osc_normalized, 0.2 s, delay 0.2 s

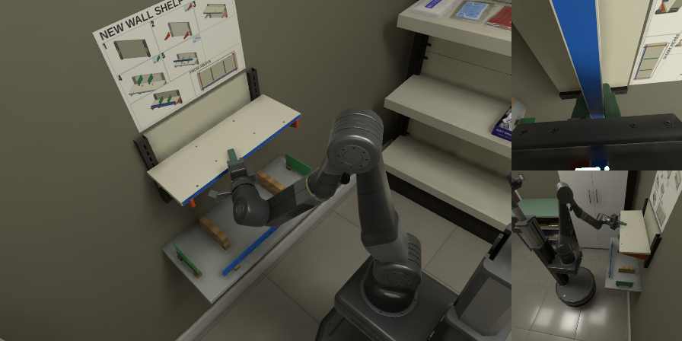R 580 111 1110, 88 -48 2, -2 0 100, 16. Base. Camera -109 535 1858, 56 -41 -72, -68 -72 -13

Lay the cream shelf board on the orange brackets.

[-0.003, -0.004, -0.008, 0.019, 0.035, 0.001, 0.49, 0.000, 0.000, 0.000]
